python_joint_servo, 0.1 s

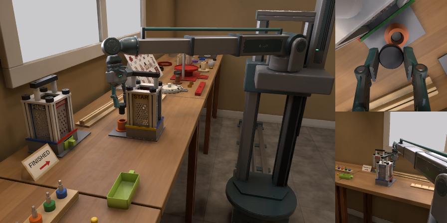R joints 56 91 209 209 13 -97 -113, 576 -677 118, 14 21 -97, 85 -53 1, 36. Torso joints 690. Base. Camera 1564 -240 508, -90 -22 -37, -24 97 2
arm.servo_j([0.972, 1.592, 0.209, 0.209, 0.233, -1.686, -1.973])
arm.gripper.move(0.036)
torso.move(0.690)
base.move(0.000, 0.000, 0.000)

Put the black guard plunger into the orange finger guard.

arm.servo_j([0.953, 1.577, 0.214, 0.214, 0.243, -1.688, -1.997])
arm.gripper.move(0.028)
